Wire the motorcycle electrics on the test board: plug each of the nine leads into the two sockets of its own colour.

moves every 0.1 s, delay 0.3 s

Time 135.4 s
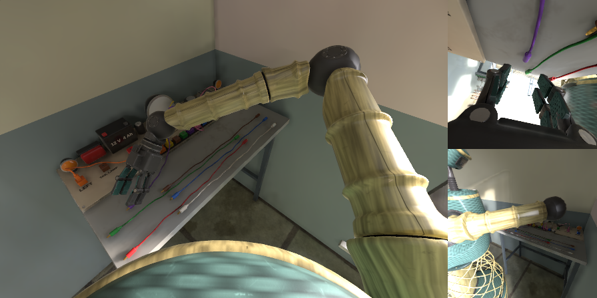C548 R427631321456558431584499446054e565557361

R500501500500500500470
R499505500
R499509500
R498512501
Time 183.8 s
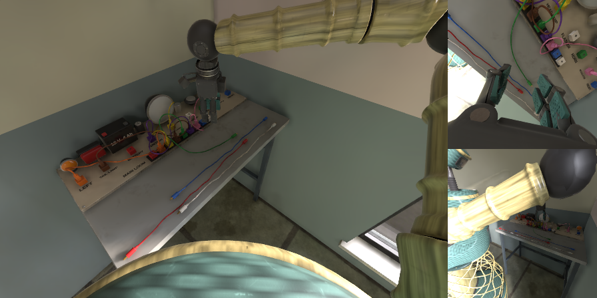C548 R489601383503599513513486598054e601524341

R509513509502488485500e480498505
R508512508502488485500e480497505
R508511508502488485500
R508512508502488485500
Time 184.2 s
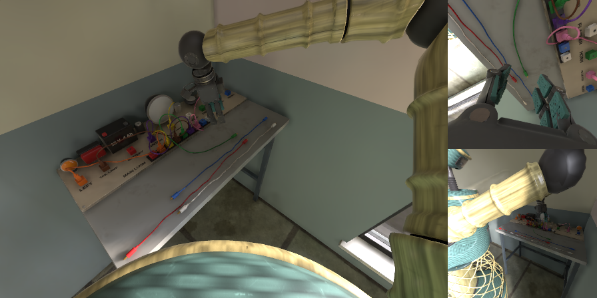C548 R494606387522596516491486599054e592522343

R507513508503488485500
R508512507504488486500e481497503
R507512506504488486500e483498503
R507513507504487486500e481498502
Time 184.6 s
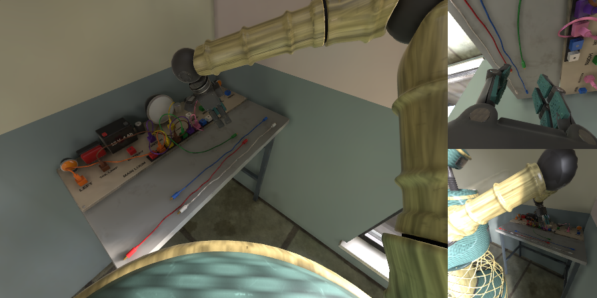C548 R497611391540589524470488595054e584521345

R508514507504487486500e482497501
R509516507504488487500e483499502
R513522508505488487500e485503504
R515526510505489488500e487506505
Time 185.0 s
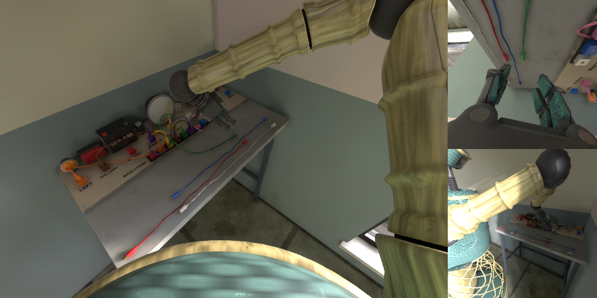C548 R501617394552577537451492587054e575520346

R513524508504491490500e490507505
R510518506503493493500
R506510503502496497500
hold
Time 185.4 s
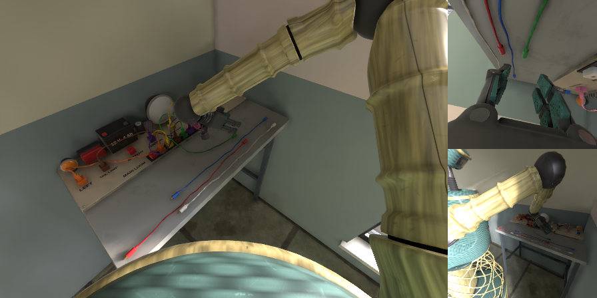C548 R506627398558563552435498576054e569521348

hold
hold
hold
R500504499500500500470
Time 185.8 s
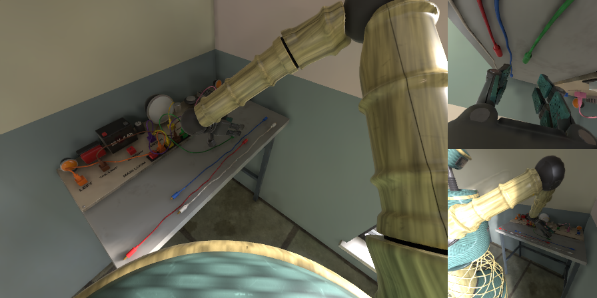C548 R509632399558557557430500571054e567522349

R500509498500501499500
R500512497
R500513498e498510505
R500511499
R500509500
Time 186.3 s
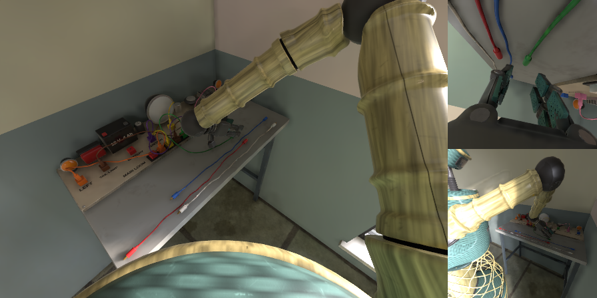C548 R509634399559557557430500572036e566523349

R499505499
R499503499
hold
hold
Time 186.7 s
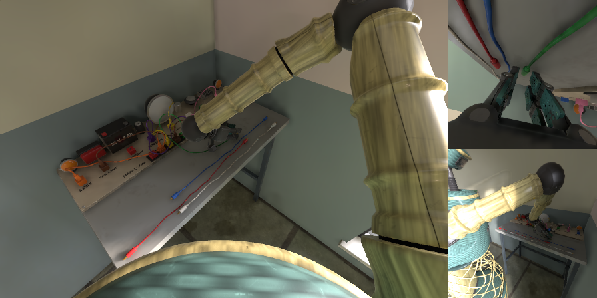C548 R509639399559557557431500572024e564526351

R501501500500500500476
hold
hold
hold
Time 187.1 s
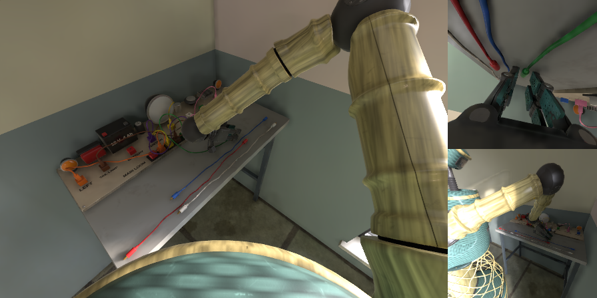C548 R509639398559557557431500572024e564527351

hold
hold
R500493500499501502500
R500485501498503505500e514494496
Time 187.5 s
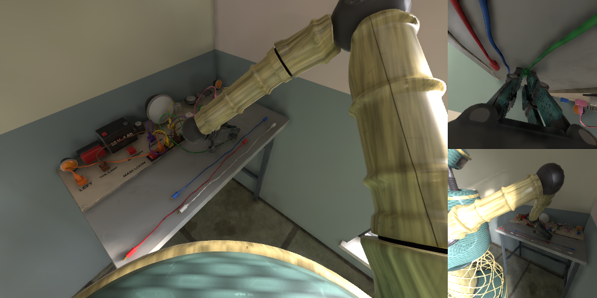C548 R509639398559557557431500572011e564527351

R497474505497505509500e523491493
R495466510496507512500e526488491
R491460514495508514500e527489490
R489458516495508515500e526492491
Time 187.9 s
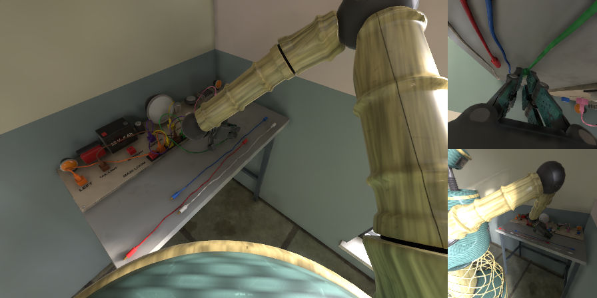C548 R510636399558560555432499573011e567525350

R488458517495508516500e523494492
R488459518495509517500e520496493
R487467519496509517500e517503497
R487477521496508517500e514509501
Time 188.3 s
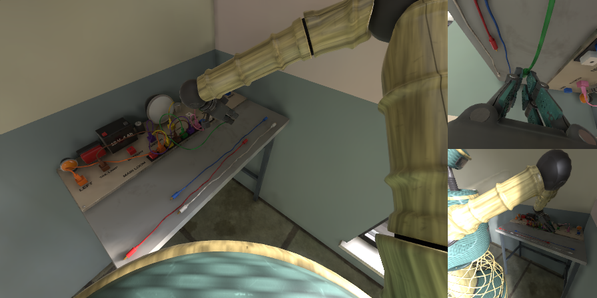C548 R506620404550574544442491581011e579521346

R487488522495507516500e510514505
R487495522495508517500e509518507
R486499522496508517500e508521508
R487500522496508517500
